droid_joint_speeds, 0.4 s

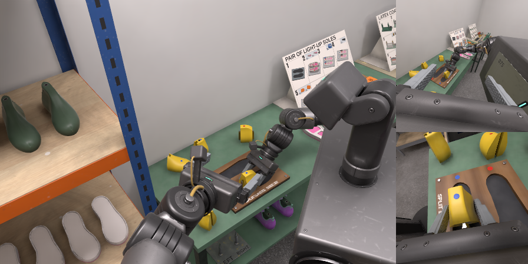R joints -16 59 4 124 -56 -5 -131, 374 -326 31, 38 61 -70, 84 -54 0, 55. L joints 137 51 -114 144 0 14 -69, 297 42 475, -10 -94 -33, -99 14 -9, 110. Torso joints 780. Base. Camera 97 551 1019, 36 -69 -62, -91 -41 -8

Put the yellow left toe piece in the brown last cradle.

[0.00, 0.00, 0.00, 0.00, 0.00, 0.00, 0.00, 0.37, 0.00, 0.00, 0.00, 0.00, 0.00, 0.00, 0.00, 0.00, 0.000, 0.000, 0.000, 0.000]
